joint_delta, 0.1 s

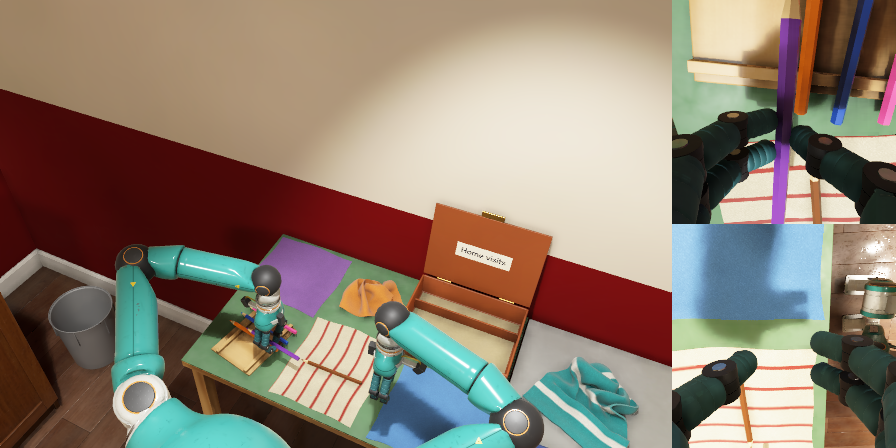R joints 141 81 -81 124 117 -93 -106, 410 -182 159, 0 0 -100, -100 0 0, 34, tips 0 -26 145, 12 25 147, -12 25 147. L joints 135 72 -90 118 -75 82 65, 460 147 73, 1 0 -100, 99 -15 1, 6, tips 0 12 145, 12 -12 146, -12 -12 146. Torso joints 297. Base. Camera -341 -406 1336, 68 32 -66, 43 -90 0

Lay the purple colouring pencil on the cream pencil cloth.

R500500500500500500500501t500500500i500500500m500500500 L503439508471501495557494t500491496i500505498m500506498
